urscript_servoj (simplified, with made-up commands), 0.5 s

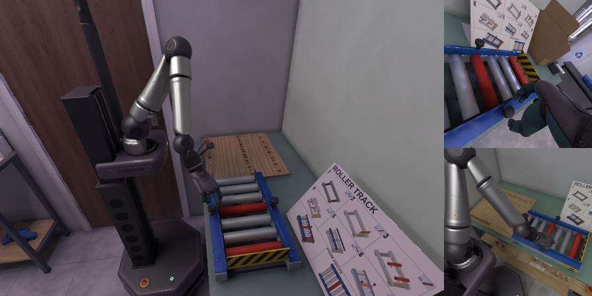R joints -9 38 -59 134 127 24 -101, 339 -266 144, -1 0 -100, 59 -81 -1, 42, tips 15 18 124, 24 76 126, 6 76 125, -10 41 66, -21 39 59. Torso joints 734. Base. Camera 325 -833 745, 9 83 -55, 99 -13 -3
servoj([-0.1647, 0.6656, -1.0235, 2.3456, 2.2178, 0.4147, -1.7684])
rq_move(142)
set_thumb([0.015, 0.018, 0.124])
set_index([0.024, 0.076, 0.126])
set_middle([0.006, 0.076, 0.125])
set_ring([-0.010, 0.041, 0.066])
set_little([-0.021, 0.039, 0.059])
set_torso([0.734])
set_base([0.000, 0.000, 0.0000])

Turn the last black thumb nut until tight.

servoj([-0.0235, 0.2302, -1.0024, 2.2799, 1.3394, 0.3109, -1.4129])
rq_move(95)
set_thumb([0.015, 0.009, 0.124])
set_index([0.024, 0.084, 0.126])
set_middle([0.006, 0.084, 0.125])
set_ring([-0.010, 0.040, 0.066])
